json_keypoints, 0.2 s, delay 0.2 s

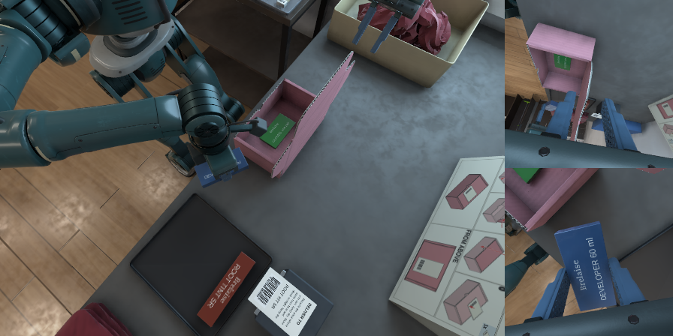R 474 -196 128, 0 -1 -100, 89 -46 0, 49. L 575 207 207, 0 -67 -74, 100 3 -2, 34. Base. Camera 665 -313 652, -24 27 -93, 80 60 -3
{"right": {"points": [474.0, -195.6, 248.3, 443.0, -180.3, 128.2, 504.6, -212.5, 128.3]}, "left": {"points": [574.6, 286.9, 295.8, 602.0, 207.5, 206.0, 548.2, 205.8, 207.1]}, "base": [0.0, 0.0, 0.000]}

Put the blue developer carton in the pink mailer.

{"right": {"points": [477.8, -113.1, 245.9, 445.2, -107.7, 125.9, 510.0, -119.3, 125.8]}, "left": {"points": [574.5, 287.0, 296.0, 602.0, 207.5, 206.2, 548.1, 205.8, 207.3]}, "base": [0.1, 0.0, 0.000]}
